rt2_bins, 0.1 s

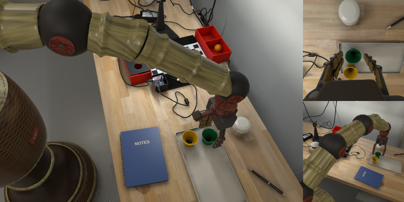R 835 59 70, 0 0 -100, 39 -92 0, 74. Base. Camera 665 -321 836, -6 55 -83, 100 9 -1

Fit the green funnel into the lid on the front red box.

0 128 128 126 128 128 128 112 128 128 128
